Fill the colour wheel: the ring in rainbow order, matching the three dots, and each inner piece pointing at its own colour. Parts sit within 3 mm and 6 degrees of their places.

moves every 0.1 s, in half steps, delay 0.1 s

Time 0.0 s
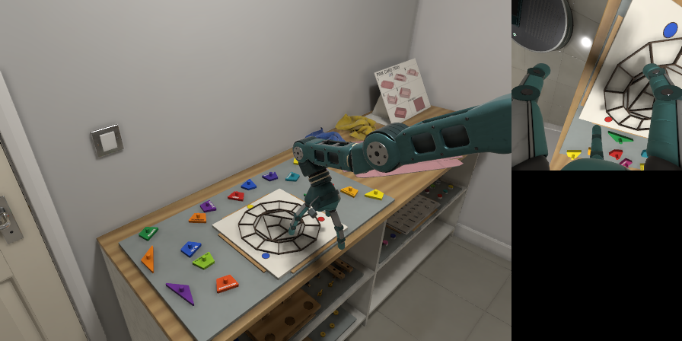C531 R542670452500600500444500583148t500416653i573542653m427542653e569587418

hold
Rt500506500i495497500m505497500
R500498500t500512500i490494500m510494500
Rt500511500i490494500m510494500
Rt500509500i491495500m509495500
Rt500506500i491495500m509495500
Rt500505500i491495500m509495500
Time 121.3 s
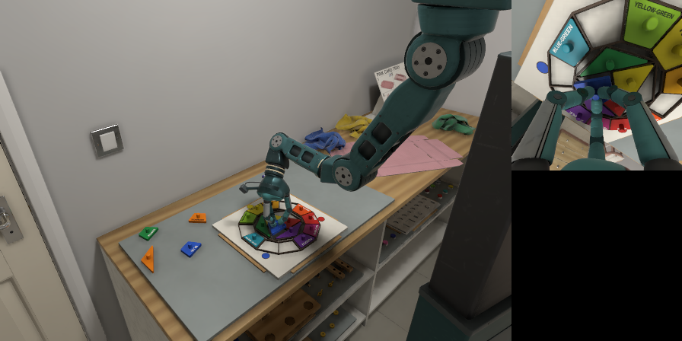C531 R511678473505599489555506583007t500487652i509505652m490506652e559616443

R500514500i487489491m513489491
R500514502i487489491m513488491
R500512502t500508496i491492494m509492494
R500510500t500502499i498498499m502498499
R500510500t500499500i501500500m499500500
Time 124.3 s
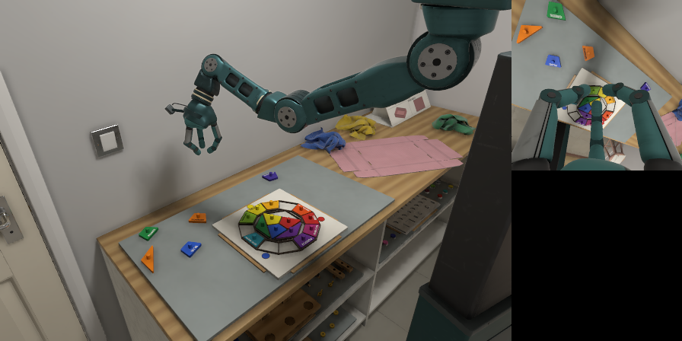C531 R452616492495598519570490570023t500480652i517510653m483510652e519573458

R459458514
R475474510504502502500
R489488505
hold
hold
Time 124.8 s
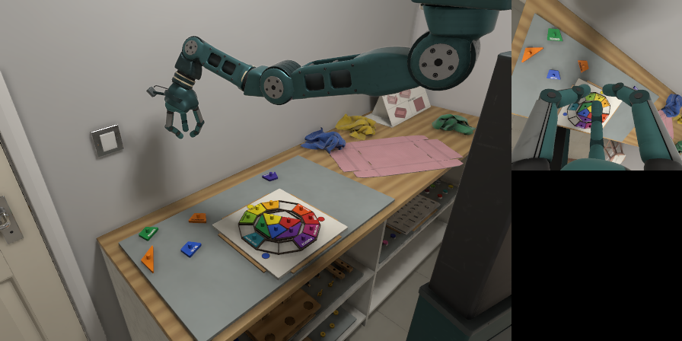C531 R444608495495597523572488568023t500480652i517510653m483510652e515562458

hold
R500504500
R500510500e500512500
R500520500e500522500
R500528500e500532500
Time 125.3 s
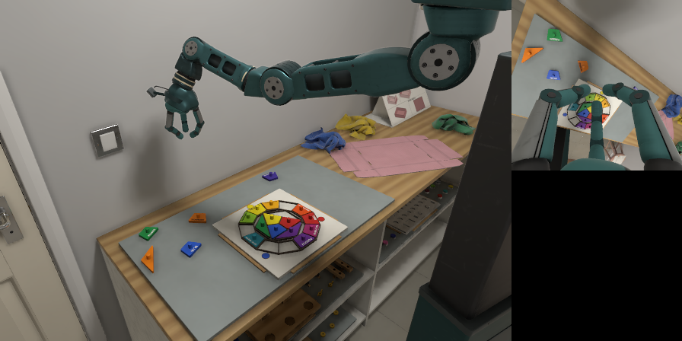C531 R444610495494597523572488568023t500480652i517510653m483510652e515565458

R500534500e500536500
R500542500e500544500
R500550500e500548500
R500558500e502554498
R500558500e502554498
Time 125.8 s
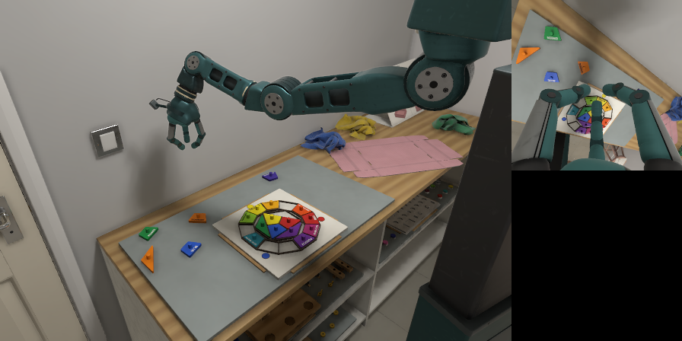C531 R444621495494597523572488568023t500480652i517510653m483510652e515576458

R500554500e502552500
R500548500e500548500
R500544500e500548500
R500544500e500546500
R500544500e500546500
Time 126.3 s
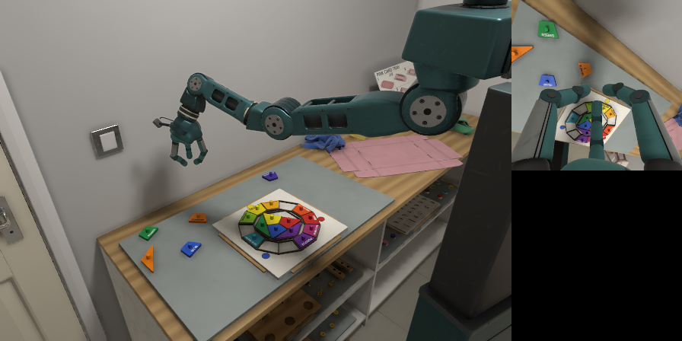C531 R444634495494597523572488568023t500480652i517510653m483510652e515589458

R500546500e500548500
R500548500e500548500
R500548500e500548500
R500548500e500548500
R500546500e500548500
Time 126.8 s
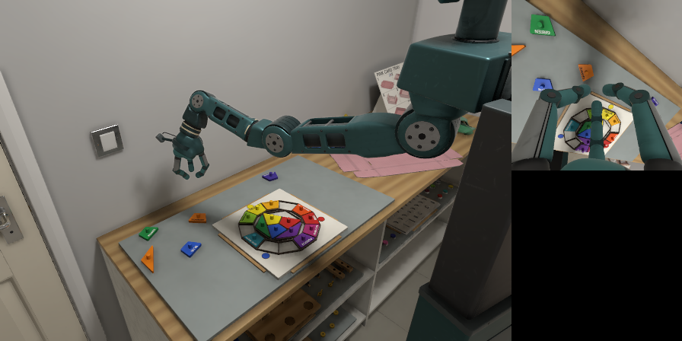C531 R444647495494597523572488568023t500480652i517510653m483510652e515601458

R500548500e500548500
R500548500e500548500
R500546500e500548500
R500546500e500548500
R500546500e500548500
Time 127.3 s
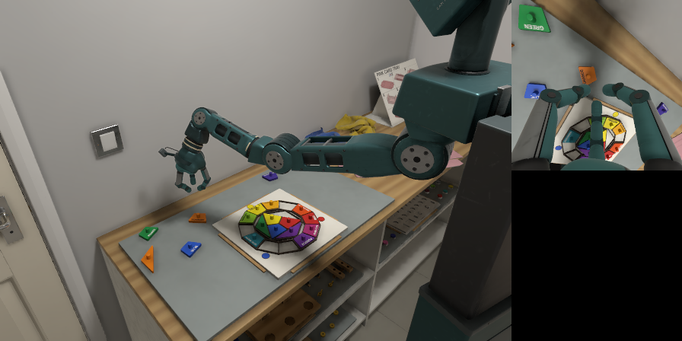C531 R444659495494597523572488568023t500480652i517510653m483510652e515614458

R502548500e500548500
R500546500e500546500
R500546500e500546500
R500546500e500546500
R500542500e500544500
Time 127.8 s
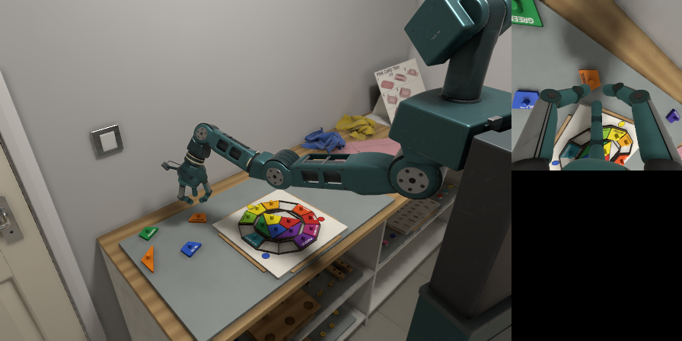C531 R444671495494597523572488568023t500480652i517510653m483510652e515626458

R500534500e500542500
R500524500e500534500
R500516500
hold
hold
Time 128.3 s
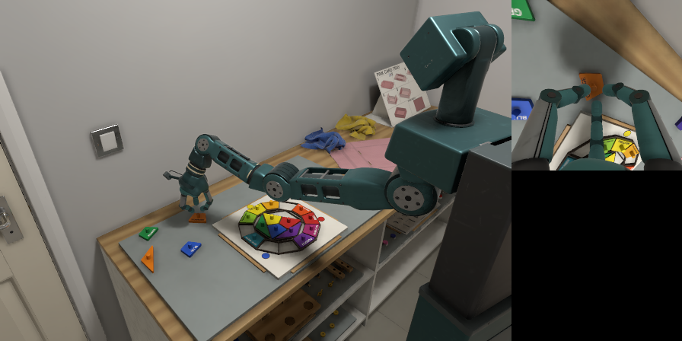C531 R444678495494597523572488568023t500480652i517510653m483510652e515632458

R502502500
hold
hold
R500518500
R500534500t500502500i497498500m502499500
R500538500t500504500i495497500m504498500
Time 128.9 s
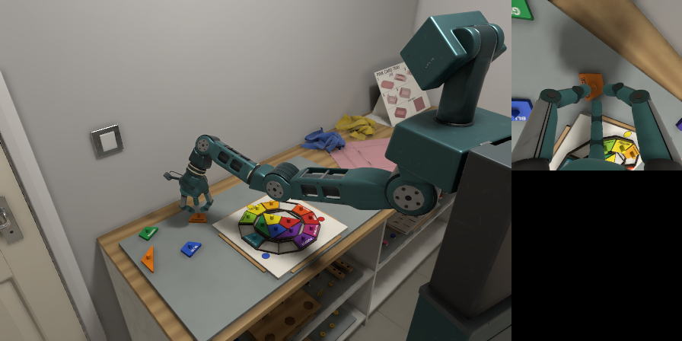C531 R444681495494597523572488568023t500480652i517510653m483510652e515634458

R500528500m504498500
R500516500t500504501i495497500m504497500
R500508500t500504501i495497500m504497500
Rt500505500i495497500m504497500
Ri499499500m501500500
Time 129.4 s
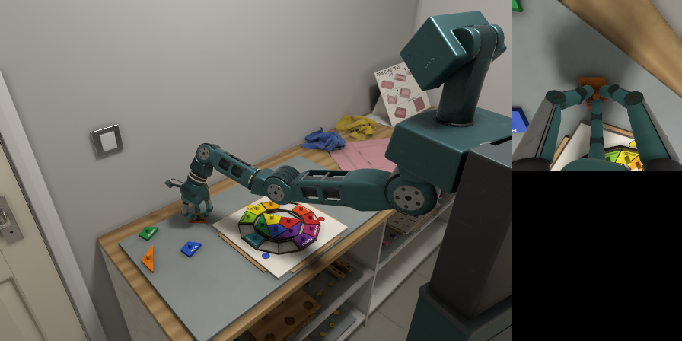C531 R444685495494597523572488568011t500485653i511506653m488507653e516635458

Rt500505497i492496495m507496496
Rt500510495i486492491m513493492
R500500500t500513493i482490488m517490489
R500484500
R500470500t500509496i488493493m511494494
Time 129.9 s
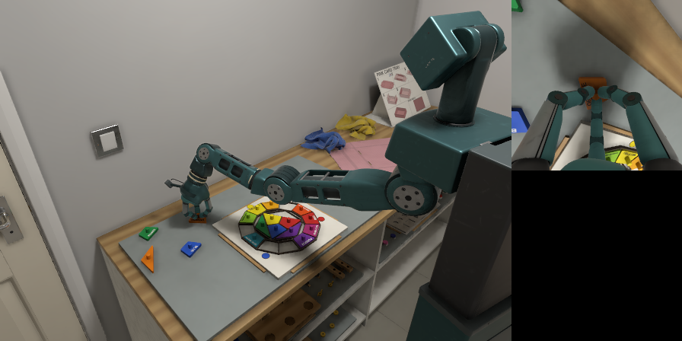C531 R444685495494597523572488568007t500487652i509505652m489506652e515635458

R500474500
R500488500
hold
hold
hold
R500496500
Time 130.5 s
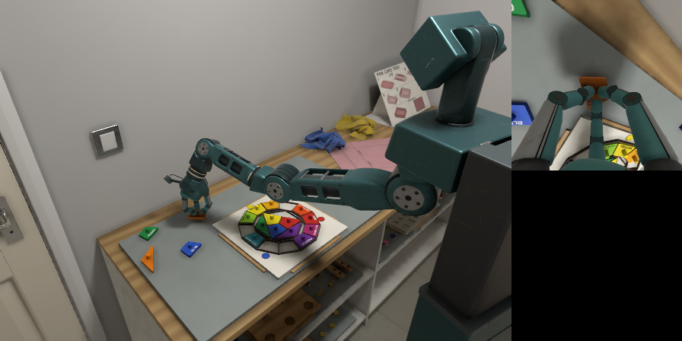C531 R444681495494597523572488568008t500487653i509505653m489506652e515634458

R500486500e500490500
R500474500e500478500
R500464500e500466500
R500458500e500460500
R500452500e500458500
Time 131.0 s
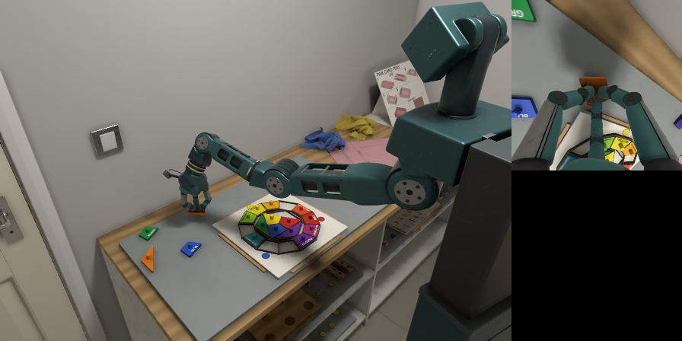C531 R444674495494597523572488568008t500487653i509505653m489506652e515627458

R502456500e500462500
R500460500e500462500
R500466500e500464500
R500468500e500466500
R500468500e500466498
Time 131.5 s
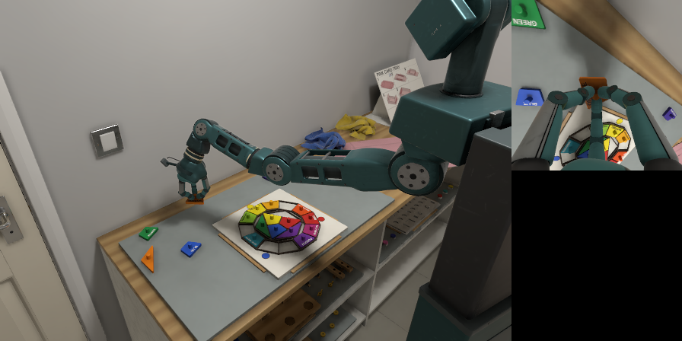C531 R444664495494597523572488568008t500487653i509505653m489506652e515618458

R500466500e500466500
R500466500e502466498
R502464500e502466500
R500462500e500462500
R500466500e500464500
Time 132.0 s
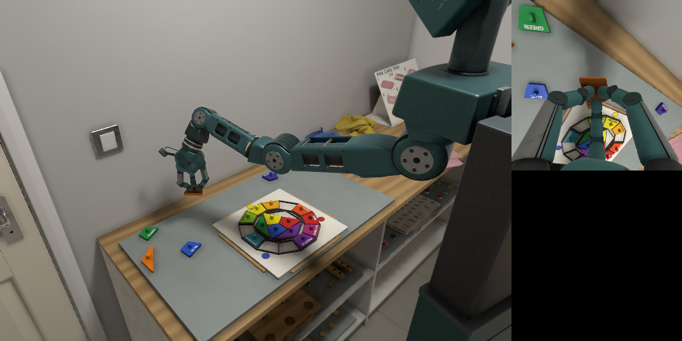C531 R444655495494597523572488568008t500487653i509505653m489506652e515608458

R500464500e500464500
R500464500e500464500
R500464500e500464500
R500464500e500464500
R502466500e500466498
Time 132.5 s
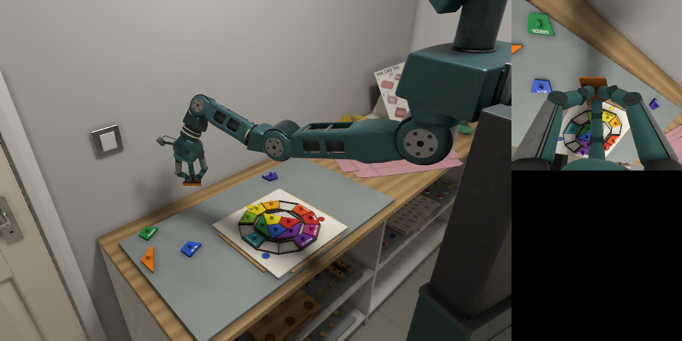C531 R444645495494597523572488568008t500487653i509505653m489506652e515599458

R500462500e500462500
R500462500e500464500
R500464500e500466500
R500468500e500468498
R500468500e500468498
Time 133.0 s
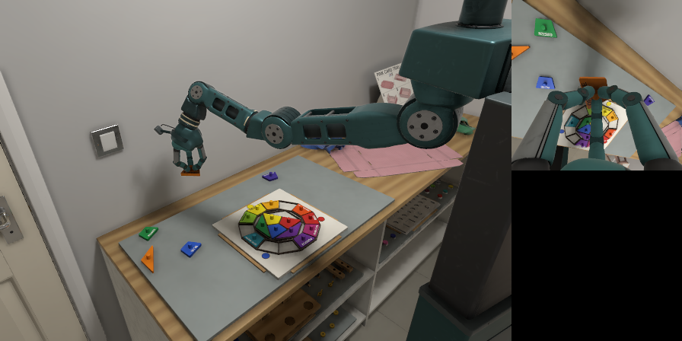C531 R444636495494597523572488568008t500487653i509505653m489506652e515590458

R500468500e500468498
R500466500e502466498
R502464500e500464498
R502462500e500462500
R500462500e500462500
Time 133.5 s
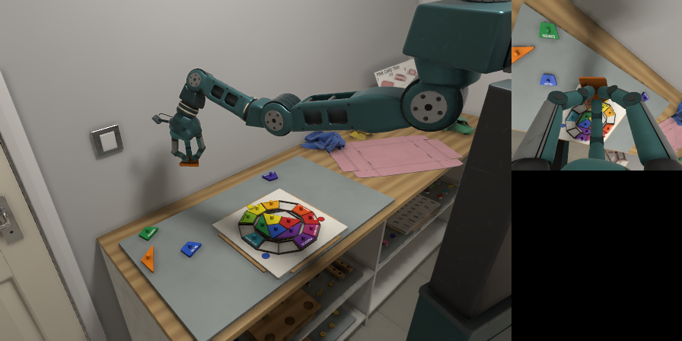C531 R444627495494597523572488568008t500487653i509505653m489506652e515581458

R500466500e500464500
R500474500e502468498
R500484500t500509495i489494494e502478498
Re500488498
hold
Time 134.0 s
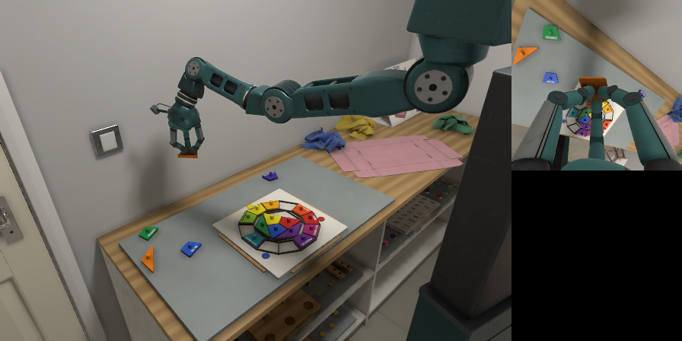C531 R444622495494597523572488568008t500487652i509505653m489506652e515574458

hold
hold
hold
R508512503502490498500
R517526508504476496500
R533546515505456494500
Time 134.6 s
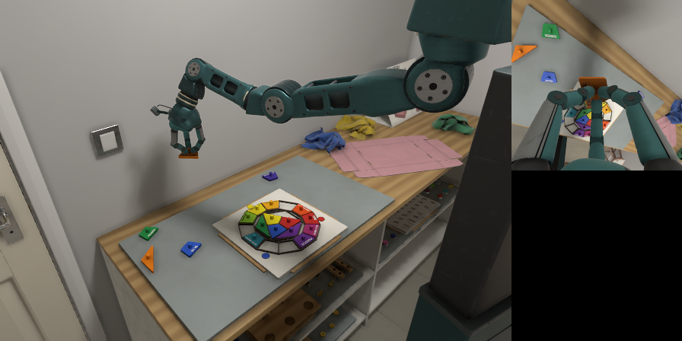C531 R446624496494597525567486573008t500487652i509505653m489506652e516575459

R544556520507440495500
R558566525509428495500t500510495i488494493m512493493
R562566526511422495500t500511495i486493492m514492492
R564568526510420497500t500512494i484492491m515491491
R562570524510420497500t500513493i484492490m516491490
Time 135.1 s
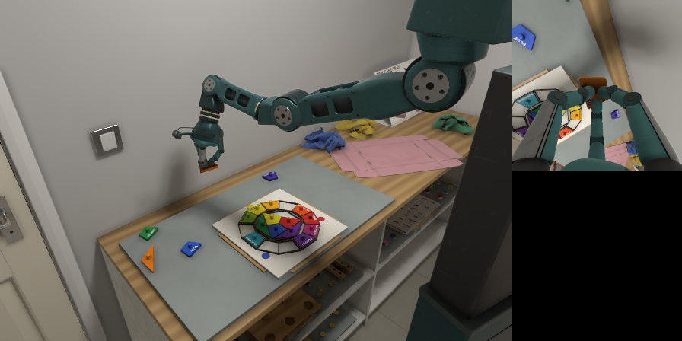C531 R459641502482595525511477597007t500487652i509505653m489506652e523584463

R562570524510420499500i484492490
R562566524510420501500i484492490
R566564522510420501500
R568560520508418503500
R571552516506418503500
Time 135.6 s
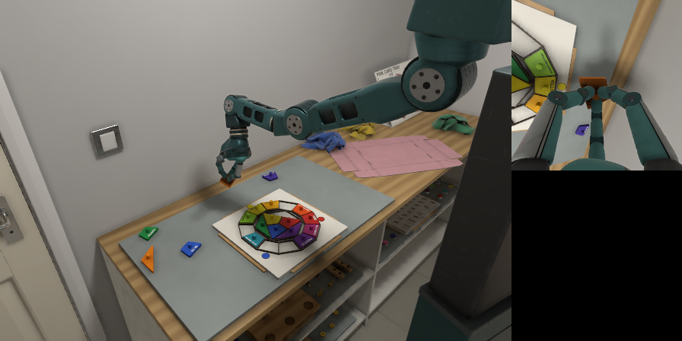C531 R476658508466593514446469578007t500488652i509505652m489506652e532591467

R575548513504418500500
R580540507500418496500
R582534503499418492500
R585528498499418490500
R587524494499418486500
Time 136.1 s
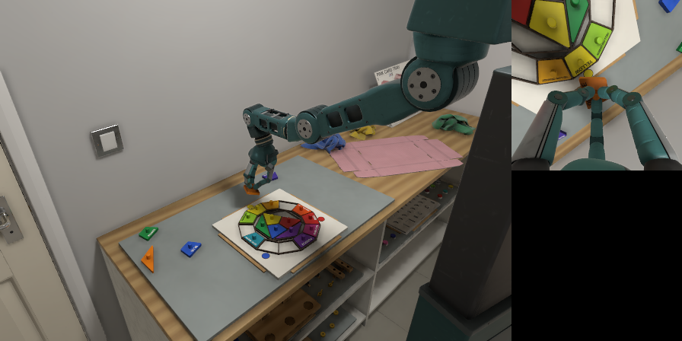C531 R497668510468594488407471521007t500488652i509505652m489506652e539597470

R587520490500422482500
R585518490502424480500
R577522487506432480500
R566526486507442485500
R547530486507460489500
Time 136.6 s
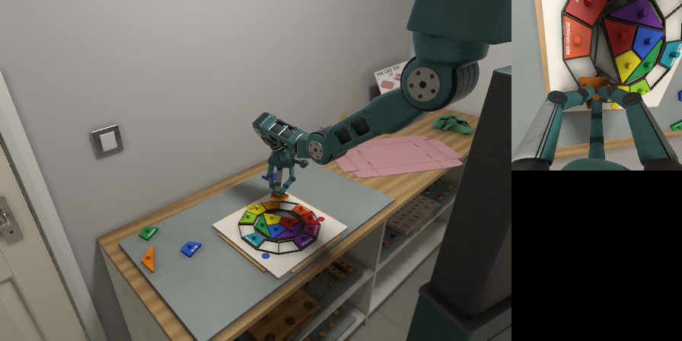C531 R518674507495598479409486460007t500488652i509505652m489506652e547611461

R527528490505476492500t500510495i486493492m514492492
R512518495502488496500t500509496i489495494m511493494
Ri489495494
Ri488495493
R498500500i488495493m512493493
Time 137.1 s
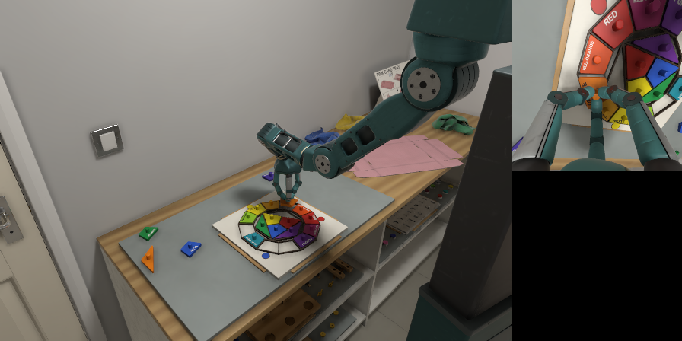C531 R522678506500598481414490450008t500487652i509505652m489506652e549615457

Ri488495493
R498508500504500500500i488495494
R498514500504502500500i488495494
R498516498i488495494
R498512500502502502500t500507496i491496495m509495495
R500510500t500502499i497499499m503498499
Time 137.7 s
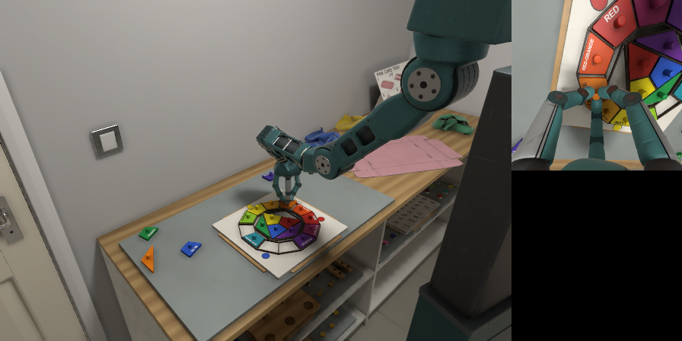C531 R522681506500599483414491451008t500487652i509505653m489506652e549615457

R502510500500500500500t500499500i501500500m499500500
R502508500t500499500i501501500m499501500
R500506500t500499500i501501500m498501500
Rt500498500i502501500m498501500
Rt500494500i506503500m495503500
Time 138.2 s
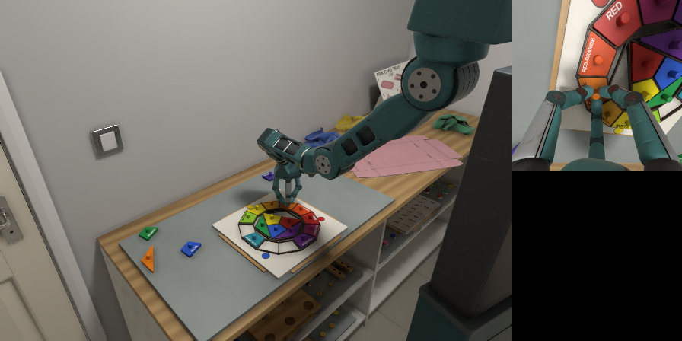C531 R522683506499599483413491451012t500485653i511507653m487507653e549615457

Rt500493500m496502500
R500500500t500494500
R500498500t500496500
R500488500
R498476498500498500500t500501500
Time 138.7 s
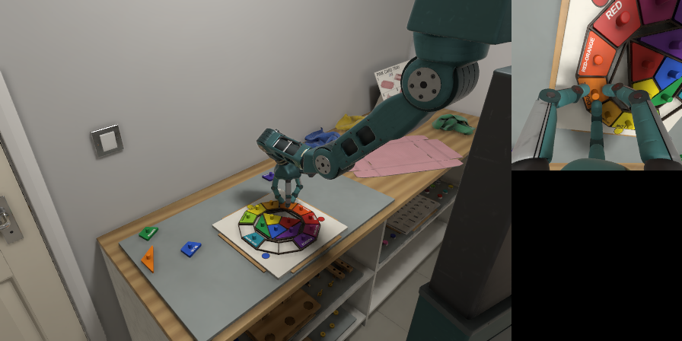C531 R522682506499599483414491451024t500477652i517510653m483510653e549615457

R489466493502492500500t500503500i500500499
R473464484502480498500
R449468469504462496500
R426476457506444497500
R411484446510434499500
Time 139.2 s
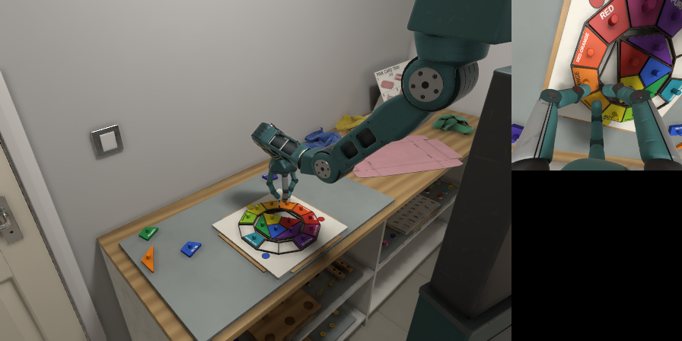C531 R515674501504599486425493435023t500480652i517510652m483510653e545617450

R407490443510430499500
R405496441510428499500
R405496443510426501500
R405500441510426503500
R407500441510428505500
